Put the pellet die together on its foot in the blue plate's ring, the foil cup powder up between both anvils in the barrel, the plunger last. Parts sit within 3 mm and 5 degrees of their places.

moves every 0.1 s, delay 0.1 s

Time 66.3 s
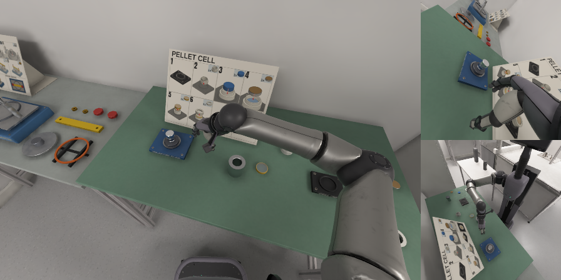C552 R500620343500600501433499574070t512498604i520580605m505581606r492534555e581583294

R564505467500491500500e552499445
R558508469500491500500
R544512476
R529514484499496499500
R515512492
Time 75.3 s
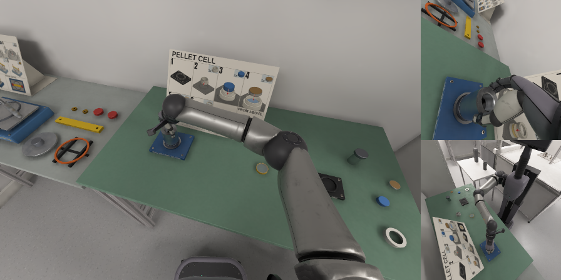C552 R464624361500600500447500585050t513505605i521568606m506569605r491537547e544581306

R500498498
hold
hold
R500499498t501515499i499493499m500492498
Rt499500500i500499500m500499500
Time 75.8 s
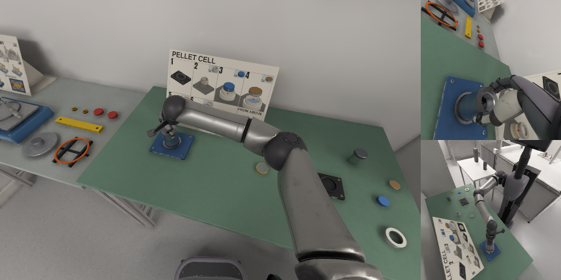C552 R464625361500600500447500585050t513505605i520568606m505569606r491537547e544582306

Rt500499500i500501500m500501500
Rt500497500i500502500m500502500
Rt500497500i500503500m500503500
R500500499t500496500i500503500m500503500
Rt500499500m500503500
Rt500502500i500504500m500504500r500499503
Rr500499504
Rr500499504
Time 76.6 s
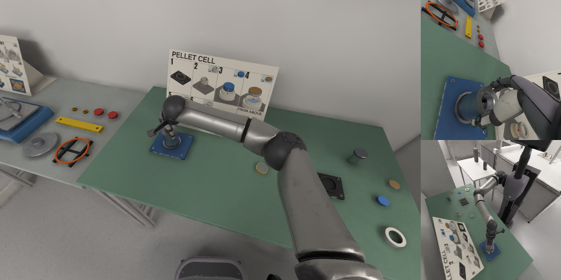C552 R464625361501600500447500585061t513501605i521574606m505575606r492536547e543582306

Rr500499504
Rr500499504
Ri499500500r500499504
R500499499
hold
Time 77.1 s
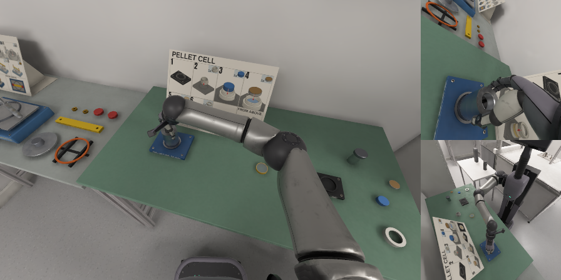C552 R464626361501600500447500585061t513502605i520576606m505577606r492534554e543582306

hold
hold
R499499500
Re500505499
hold
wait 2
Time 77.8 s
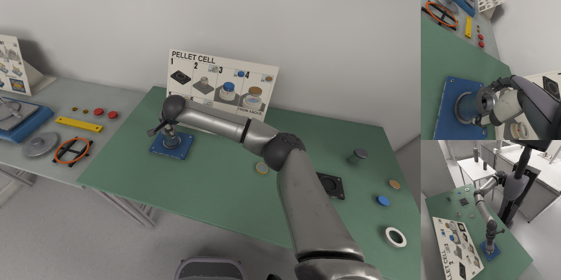C552 R464625361500600500447500584061t513502605i520576606m505577606r492534555e543582306

R500500499
hold
R500498499
R500491499
R502482498
R515475495500503500500
R531472492500505500500t500502500i500497500m500496500
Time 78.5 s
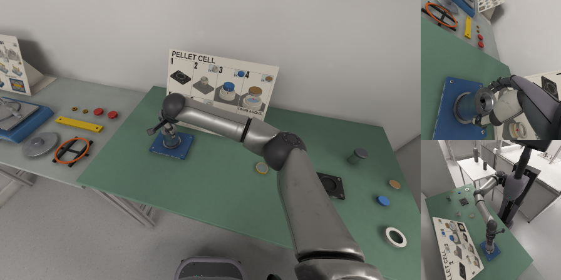C552 R464623361501600500447500585061t513502605i520576606m505577606r492534555e543582306

R550477488500508500500t500503500i500496500e551491494
R563485484500509500500t500503500e561496489
R570493482500509500500i500499500m500499499e564501484
R573498482500509500500t500511500i500496500m500494499r500500498e565503478
R573501481500510500500t500502500i500499500m500498500r500499500
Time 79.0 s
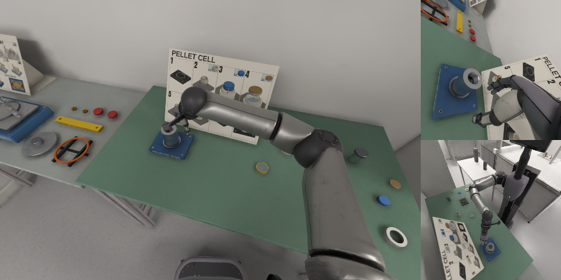C552 R482615357500600500455500589055t513505605i520573606m505573606r492534555e561578304

R574502481500510500500t500509499i500495499m500495499r500500499
R574502481499510500500t500496500i500502500m500503500r500500501e559501463
R574502481499510500500e555502459
R574502482499510499500
R573502483499510499500
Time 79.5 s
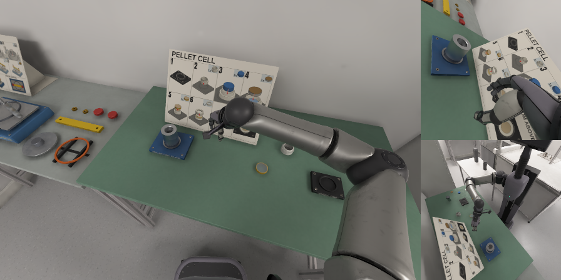C552 R511616350499600500467499594050t513509605i520571605m505571605r492534555e586579291

R573502485500510499500
R573502486500510500500
R574502487500510500500e534499445
R574501488499510500500
R575502490499510499500
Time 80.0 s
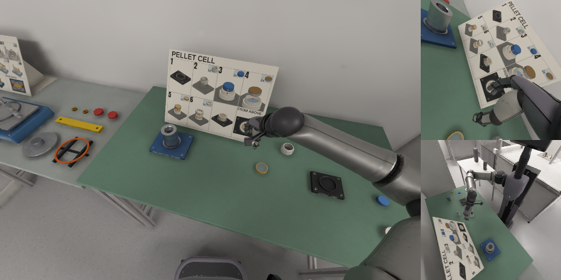C552 R541617344499600501480499598053t513507605i520572606m505572605r492534555e603578271

R574501492500509499500
R575502493500510499500
R575502494500510500500
R575501496500510500500
R575501497500510500500
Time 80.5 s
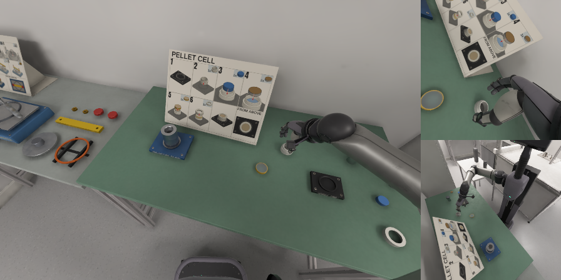C552 R570618341500600500493500600053t513507605i520572606m505572605r492534555e610576252

R575502498500510500500
R575502499500510499500
R575501499500510499500
R575502499500510499500
R576502499500510500500
